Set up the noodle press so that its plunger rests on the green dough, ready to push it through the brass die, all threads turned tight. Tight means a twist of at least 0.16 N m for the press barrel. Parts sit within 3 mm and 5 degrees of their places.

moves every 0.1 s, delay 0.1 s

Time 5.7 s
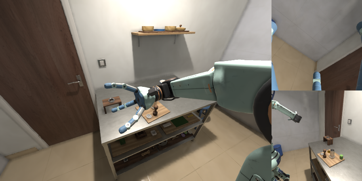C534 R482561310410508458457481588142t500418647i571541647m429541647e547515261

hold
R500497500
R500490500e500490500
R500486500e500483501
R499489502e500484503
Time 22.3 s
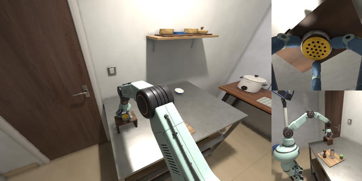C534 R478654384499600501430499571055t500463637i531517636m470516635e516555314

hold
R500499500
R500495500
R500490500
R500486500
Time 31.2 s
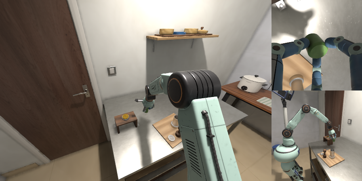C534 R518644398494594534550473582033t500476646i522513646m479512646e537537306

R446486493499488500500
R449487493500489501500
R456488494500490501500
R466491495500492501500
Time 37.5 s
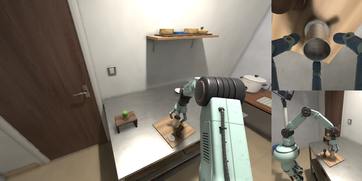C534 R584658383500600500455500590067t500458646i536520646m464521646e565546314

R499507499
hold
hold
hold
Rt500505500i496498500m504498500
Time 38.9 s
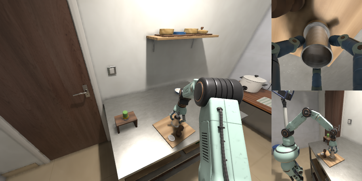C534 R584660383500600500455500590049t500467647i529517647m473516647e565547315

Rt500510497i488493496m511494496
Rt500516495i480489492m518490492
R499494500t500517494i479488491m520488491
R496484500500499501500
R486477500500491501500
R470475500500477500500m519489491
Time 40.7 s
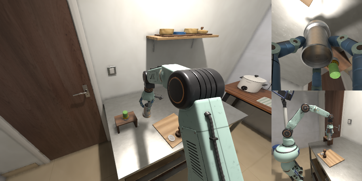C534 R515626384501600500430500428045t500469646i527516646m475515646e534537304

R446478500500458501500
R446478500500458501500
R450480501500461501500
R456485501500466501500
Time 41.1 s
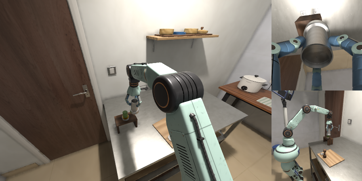C534 R493617384501600500481500402045t500469646i527515646m475515646e526540305

R467494501500475501500
R483506500500488501500
R493510500
hold
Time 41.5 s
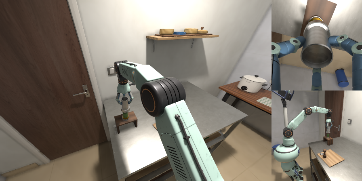C534 R479614384500600500518500402045t500469646i527515646m475515646e519545307

R500501500500500500500
hold
hold
R501508499501500500500
R501517499502500499500
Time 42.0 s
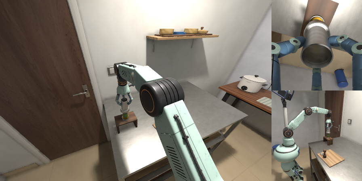C534 R478616384500600500519500402045t500469646i527515646m475515646e519546307

R500520499502500499500
R499521499
R499521500
R500521500
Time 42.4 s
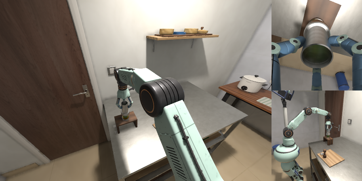C534 R478624383501600502519502402045t500469646i527515646m475515646e518545307

R500519500
R500516500
R500511500
R501507499
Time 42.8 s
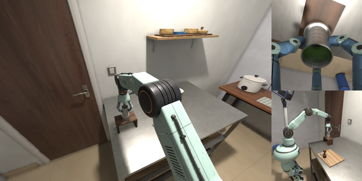C534 R478633384501600502519502402045t500469646i527515646m475515646e517547309

R500504500
R500501500
hold
hold
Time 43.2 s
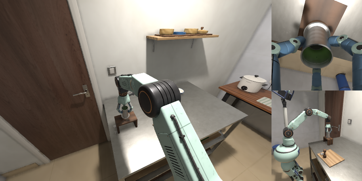C534 R478635383501600502519502402045t500469646i527515646m475514646e517548309

R501500500500516500500
R500500500500533500500
R500500500500545499500
R500500500500553499500
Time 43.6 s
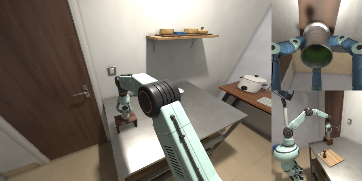C534 R478635383501600502486502401045t500469646i527515646m475515646e517548309

R500500500500557500500
R500500501500558500500
R500500501500559499500
R500500500500559499500
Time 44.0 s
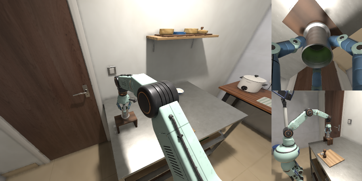C534 R478635384503600500410502457045t500469646i527515646m475515646e516550310

R500500500500558500500i481487491m517488492
R500500500500558500500
R500500500499558500500
R500500500499559500500
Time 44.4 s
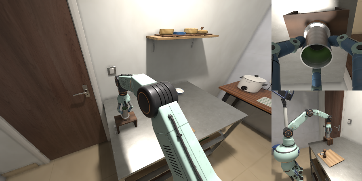C534 R478635384502600498405502532045t500469646i527515646m475514646e517550311

R501500500500559500500
R501500500500558499500
R500500500500558499500
R500500500500557500500
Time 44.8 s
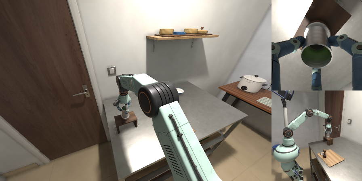C534 R479636384500600498477502597045t500469646i527515646m474514646e517550311

R500500500500558500500
R500500500500559500500
R500500500500558500500
R500500500500558500500
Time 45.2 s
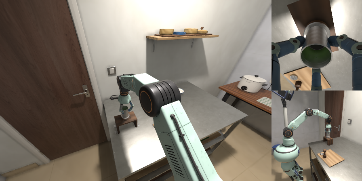C534 R479636384497600499561502579045t500469646i527515646m474514646e518549310

R500500500500558499500
R499500500500557499500
R499500500500558500500
R500500500500558500500
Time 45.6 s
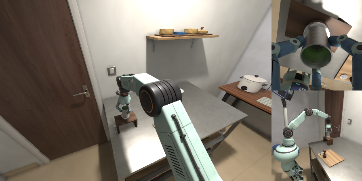C534 R479636384498600501599502514045t500469646i527515646m474514646e518548310

R499500500500559499500
R499500500500556499500
R500500500500540500500
R500500500500524500500
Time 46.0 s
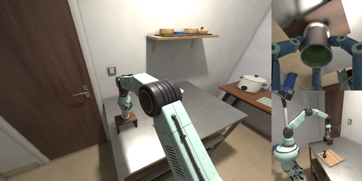C534 R478636383499600502577502436045t500469646i527515646m474514646e518547309

R500500501500511500500
hold
hold
R500501501500498500500t500513496i486490495m514492495
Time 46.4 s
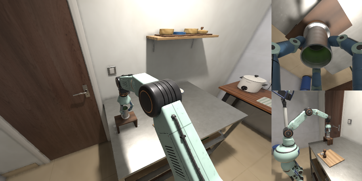C534 R478636383499600502566502425045t500469646i527515646m474514646e518547309

R500500501499498500500t500504499i495496499m505497499
R500500501499498499500t500499500i501500500m499500500
R500501501499495499500t500497500i503501500m498501500
R500501501499482500500t500496500i504501500m498502500
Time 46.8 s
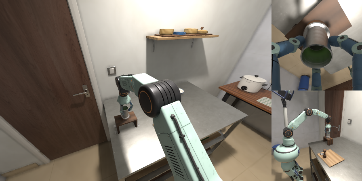C534 R478636384500600502568501427048t500468646i528517646m472515647e518548309

R500501501499468500500
R500500500499456500500i501500500
R500500500500446500500m500501499
R500500500500443501500m498501500
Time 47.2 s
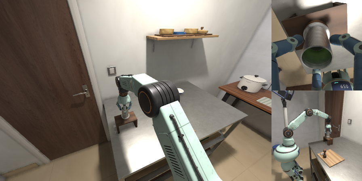C534 R478636384500600500599500484054t500464647i531517646m471517646e517549310

R500499500500442501500i500501500
R501500500500442500500
R500500500500442500500m499501500
R500500500500442501500i501501500
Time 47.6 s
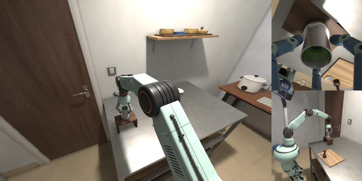C534 R478636384500600500582500558055t500464647i531518646m469517647e517549310

R500500500500442501500
R500500500500441500500
R500500500500441500500
R500500500500442500500
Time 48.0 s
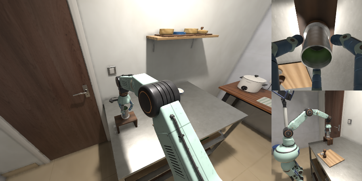C534 R478636384500600500506500600056t500464647i531518646m469518646e517549310

R500500500500442500500
R500500500500442500500
R500500500499442501500
R500500500499442501500
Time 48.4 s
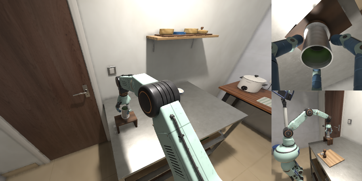C534 R478636384500600500419500559057t500464647i532518646m469518646e517549310

R500500500500442500500
R500500500501442500500
R500500500500442501500
R500500500500442500500
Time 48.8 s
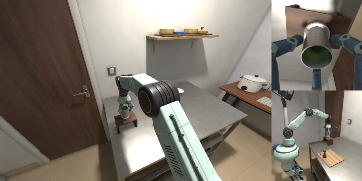C534 R478636384500600500403500474057t500464647i532518646m469518646e517549310

R500500500500442500500
R500500500500442501500
R500500500500443501500
R500500500500442500500
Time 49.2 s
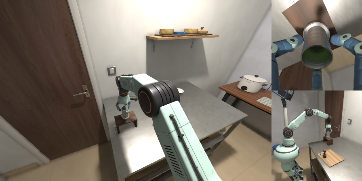C534 R478636384500600500449500414057t500464647i532518646m469518646e517549310

R500500500500444500500
R500500500500457501500
R500500500500474501500
R500500500501487500500
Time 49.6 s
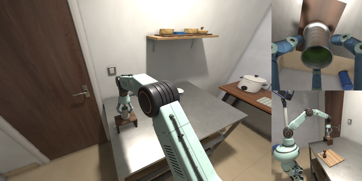C534 R478636384500600500522500402057t500464647i532518646m469518646e517549310

hold
R500499500500500500500
hold
hold
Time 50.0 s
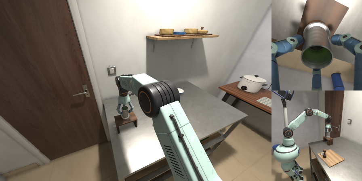C534 R478636384500600500525500403057t500464647i532518646m469518646e517549310

R500500500500501500500t500505500i496498500m504498500
R500500500500502500500
R500500500500502500500t500505500i496498500m504498500
R500500500500505500500t500499500i496497500m504498500
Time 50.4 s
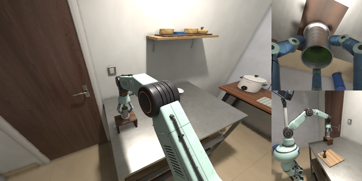C534 R478636384500600500523500403050t500468647i529517646m471517646e517549310

R500501500500517500500t500499500m499500500
R500501500500531500500t500507498i493496498m507495498
R500500500500544500500t500514496i485493494m514491494
R500500500500554499500t500518494i479489491m521487491
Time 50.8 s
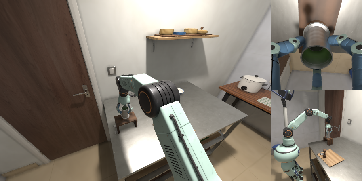C534 R478636384500600500489500401047t500469646i527515646m473517647e517549310

R500500500500558499500
R500500500500558500500m520487491
R500500500500559500500
R500500500500558500500i480490491
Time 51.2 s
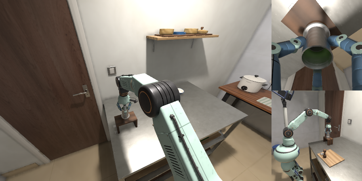C534 R479636384500600500416500445045t500470646i527514646m474517646e517549310

R500500500500557499500
R500500500499558499500
R500500501499559500500
R500500501500558500500
